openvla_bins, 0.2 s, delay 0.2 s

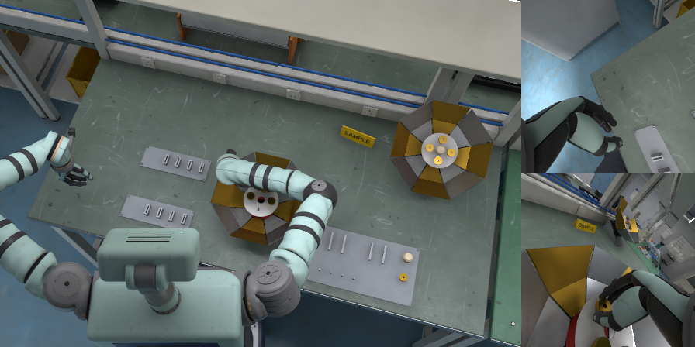R 11 45 1741, 2 40 92, 100 -1 -2, 18, tips 13 23 105, 20 53 106, 5 55 105. L -521 17 1648, 61 34 72, 79 -38 -48, 16, tips 13 -25 105, 20 -54 105, 6 -54 106. Base. Camera 1718, -1 -41 -91

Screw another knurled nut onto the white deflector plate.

128 128 128 129 156 194 10 128 130 127 128 128 128 128 127 127 128 128 128 128 128 128 53 128 128 128 128 128 128 128 128 128 128 128 128
